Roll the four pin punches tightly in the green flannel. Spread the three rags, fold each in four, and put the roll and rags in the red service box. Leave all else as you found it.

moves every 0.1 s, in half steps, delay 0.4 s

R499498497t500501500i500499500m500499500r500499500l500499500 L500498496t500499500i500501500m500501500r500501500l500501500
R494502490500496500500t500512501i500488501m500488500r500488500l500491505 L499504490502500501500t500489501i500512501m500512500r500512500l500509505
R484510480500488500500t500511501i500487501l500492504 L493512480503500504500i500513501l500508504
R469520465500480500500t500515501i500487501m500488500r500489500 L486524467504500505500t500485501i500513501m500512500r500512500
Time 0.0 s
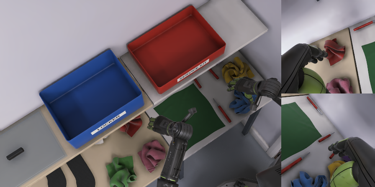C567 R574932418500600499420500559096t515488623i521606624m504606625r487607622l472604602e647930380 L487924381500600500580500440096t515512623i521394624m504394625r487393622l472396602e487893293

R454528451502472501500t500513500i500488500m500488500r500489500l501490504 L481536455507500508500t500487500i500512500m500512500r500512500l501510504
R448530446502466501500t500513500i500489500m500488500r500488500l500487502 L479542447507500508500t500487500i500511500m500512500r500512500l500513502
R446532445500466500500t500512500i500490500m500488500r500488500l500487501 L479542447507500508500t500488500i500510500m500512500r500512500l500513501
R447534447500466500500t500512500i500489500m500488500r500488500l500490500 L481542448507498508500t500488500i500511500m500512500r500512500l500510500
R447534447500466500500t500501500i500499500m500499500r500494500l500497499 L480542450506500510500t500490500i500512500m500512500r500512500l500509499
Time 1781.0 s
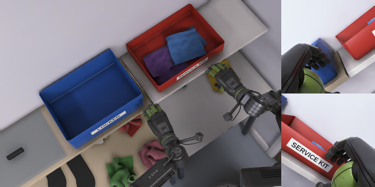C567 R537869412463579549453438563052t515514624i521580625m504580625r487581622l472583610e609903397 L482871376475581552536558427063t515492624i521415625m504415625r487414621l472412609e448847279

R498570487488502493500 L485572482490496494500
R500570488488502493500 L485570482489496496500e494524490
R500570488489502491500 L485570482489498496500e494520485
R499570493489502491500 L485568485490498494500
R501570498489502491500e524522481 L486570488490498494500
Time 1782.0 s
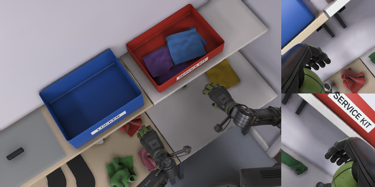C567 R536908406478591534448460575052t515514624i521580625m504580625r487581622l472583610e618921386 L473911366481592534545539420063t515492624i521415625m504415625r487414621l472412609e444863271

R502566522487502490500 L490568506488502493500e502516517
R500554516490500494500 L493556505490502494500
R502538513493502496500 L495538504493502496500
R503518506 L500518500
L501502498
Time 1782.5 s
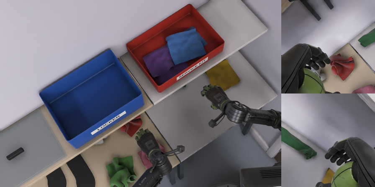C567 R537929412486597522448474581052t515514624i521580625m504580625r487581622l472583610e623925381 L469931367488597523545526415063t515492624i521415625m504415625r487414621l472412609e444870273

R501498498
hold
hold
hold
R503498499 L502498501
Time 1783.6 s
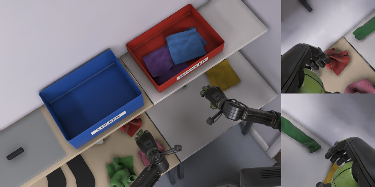C567 R537936415489598518448479583052t515514624i521580625m504580625r487581622l472583610e624927380 L468939368490598519545521413063t515492624i521415625m504415625r487414621l472412609e444873276

R505522544497504498500m500496500r500495500l500497500
R507530557495504497500i499500500m500500501r500497500l500496500
R507532561497504498500t501511498i499495500m500498500
R507532561497504498500t500504499i500498500m500499500
R508532559494504499500t501512498i500493499m500496499
R508532559494506499500t500494501i500501500m500499500
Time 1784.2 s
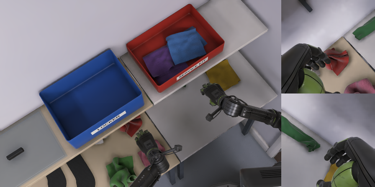C567 R537940420491598516449482584042t515519624i521576625m504577625r487576622l472580610e624926380 L468939368490598519545521413063t515492624i521415625m504415625r487414621l472412609e444873276

R510530560497506498500
R511528561497506498500e487484515
R517526560497504498500
R521524560497506498500
R527522559497506498500
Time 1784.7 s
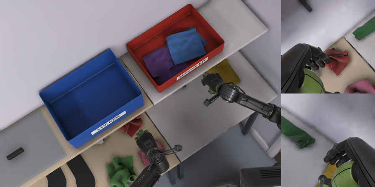C567 R539950437494599511452488587029t516528623i521571625m504574625r487575622l472577610e622924382 L468939368490598519545521413063t515492624i521415625m504415625r487414621l472412609e444873276

R530518558497506498500
R531518559497506498500
R531518559497506498500
R530520558497506498500
R529524555497506498500
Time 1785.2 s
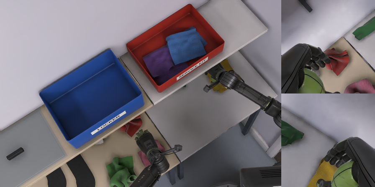C567 R544958455497600507456493590039t515520624i521574625m504574625r487575622l472577610e619920386 L468939369490598519545521413063t515492624i521415625m504415625r487414621l472412609e444873276

R525528553495506497500
R520530550495504497500
R513530537496502500500
R508526523497502498500
R504514509
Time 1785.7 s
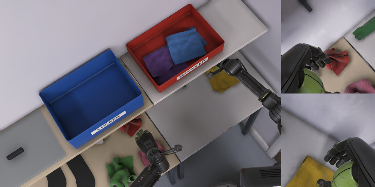C567 R552964471499600502461498592039t515520624i521574625m504574625r487575622l472577610e613915390 L468939369490598519545521413063t515492624i521415625m504415625r487414621l472412609e444873276

hold
hold
hold
hold
hold
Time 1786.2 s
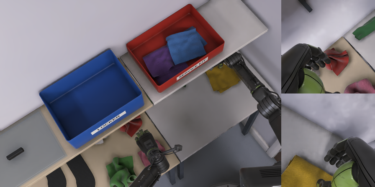C567 R555972480501600498464503593039t515520624i521574625m504574625r487575622l472577610e600906394 L468939369490598519545521413063t515492624i521415625m504415625r487414621l472412609e444873276

R503496495
R501496494
hold
hold
R502496497
hold
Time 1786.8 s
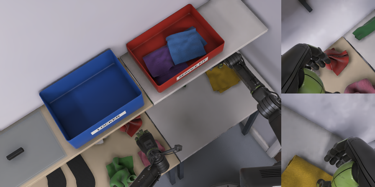C567 R555972481501600498464502593039t515520624i521574625m504574625r487575622l472577610e601907394 L468939369490598519545521413063t515492624i521415625m504415625r487414621l472412609e444873276

R502498497
R503502495
R503506495
R503508495
R500508496499498502500
R500508496
R502506497500500500500
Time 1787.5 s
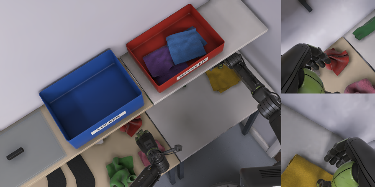C567 R555972480501600498464502593039t515520624i521574625m504574625r487575622l472577610e601907394 L468939368490598519545521413063t515492624i521415625m504415625r487414621l472412609e444873276

R503506495
R503506495
R503508495
R503504495
R501500494
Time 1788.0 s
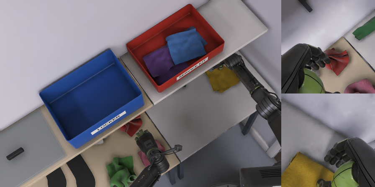C567 R555975480501600497463503593039t515520624i521574625m504574625r487575622l472577610e599907394 L468939369490598519545521413063t515492624i521415625m504415625r487414621l472412609e444873276

R503498495498500499500
hold
hold
hold
hold
